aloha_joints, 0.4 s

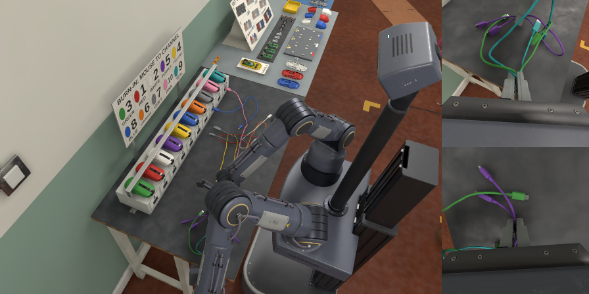R joints -63 66 -19 90 13 26 40, 387 206 25, 17 22 -96, 4 -98 -21, 4. L joints 17 42 -55 109 58 78 -170, 325 367 49, 28 -68 -68, -92 -38 0, 3. Torso joints 499. Base. Camera 154 716 1187, 23 -57 -79, -92 -40 2
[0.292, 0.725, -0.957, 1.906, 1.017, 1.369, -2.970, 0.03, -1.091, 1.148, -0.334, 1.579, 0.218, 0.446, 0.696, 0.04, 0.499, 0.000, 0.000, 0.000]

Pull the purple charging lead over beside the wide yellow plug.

[0.252, 0.645, -0.988, 1.922, 0.972, 1.395, -2.909, 0.00, -0.699, 0.982, -0.015, 1.836, 0.217, 0.108, 0.415, 0.00, 0.499, 0.000, 0.000, 0.001]
